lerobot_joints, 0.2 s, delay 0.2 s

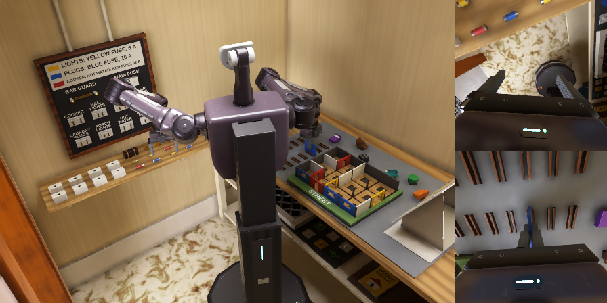R joints 97 -15 124 99 57 2 -17, 429 -398 57, 0 0 -100, 42 -91 0, 5. L joints -45 128 21 109 -53 16 136, 443 352 150, 0 0 -100, 0 -100 0, 110. Torso joints 749. Base. Camera -1181 199 1189, 83 -8 -56, -15 -99 -8
{"right_j1.pos": 97.2, "right_j2.pos": -15.1, "right_j3.pos": 123.8, "right_j4.pos": 98.8, "right_j5.pos": 57.3, "right_j6.pos": 2.1, "right_j7.pos": -16.8, "right_grip.pos": 5, "left_j1.pos": -44.8, "left_j2.pos": 128.3, "left_j3.pos": 21.1, "left_j4.pos": 108.8, "left_j5.pos": -53.2, "left_j6.pos": 15.6, "left_j7.pos": 135.8, "left_grip.pos": 100, "t1.pos": 748.6, "forward.pos": 0.0, "left.pos": 0.0, "turn_left.pos": 0.0}

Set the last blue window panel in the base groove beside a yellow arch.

{"right_j1.pos": 104.1, "right_j2.pos": -15.4, "right_j3.pos": 118.0, "right_j4.pos": 109.6, "right_j5.pos": 62.6, "right_j6.pos": 4.8, "right_j7.pos": -18.5, "right_grip.pos": 0, "left_j1.pos": -44.8, "left_j2.pos": 128.3, "left_j3.pos": 21.1, "left_j4.pos": 108.8, "left_j5.pos": -53.2, "left_j6.pos": 15.5, "left_j7.pos": 135.8, "left_grip.pos": 100, "t1.pos": 748.6, "forward.pos": 0.0, "left.pos": -0.1, "turn_left.pos": 0.0}
